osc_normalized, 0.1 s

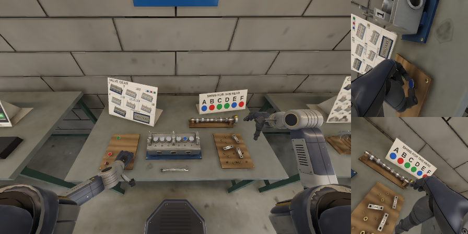R 467 -390 247, 0 0 -100, 100 0 0, 96, tips 15 -12 123, 21 106 124, 4 106 125, -13 107 122, -28 104 102. L 379 305 21, 19 42 -89, -91 41 0, 10, tips 18 -29 107, 18 -63 108, 6 -44 72, -10 -40 63, -21 -40 57. Base. Head 0 49. Camera 110 0 742, 66 0 -75, 0 -100 0

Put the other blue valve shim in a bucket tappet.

[0.000, 0.000, 0.000, 0.000, 0.000, 0.000, -1.00, 0.000, 0.000, 0.000, 0.000, 0.000, 0.000, 0.000, 0.000, 0.000, 0.000, 0.000, 0.000, 0.000, 0.000, 0.000, 0.005, -0.002, 0.048, 0.000, 0.000, 0.000, 1.00, 0.000, 0.000, 0.000, 0.000, 0.000, 0.000, 0.000, 0.000, -0.008, 0.000, 0.000, -0.008, 0.000, 0.000, 0.000, 0.000, 0.000, 0.000, 0.000, 0.000]
